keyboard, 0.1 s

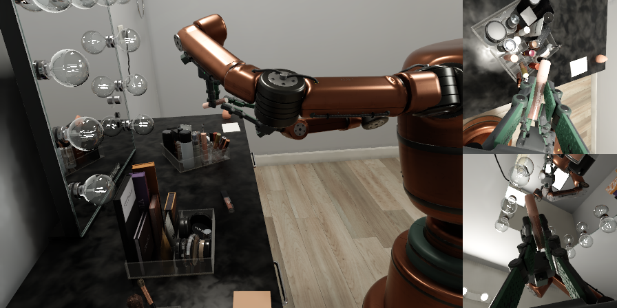R -29 344 1155, -89 -44 -13, -21 64 -74, 18. L -78 329 1163, -6 88 48, 36 -43 83, 18. Camera 564, -2 42 91, 100 5 0

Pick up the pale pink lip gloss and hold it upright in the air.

R> r1 x9 L> x9
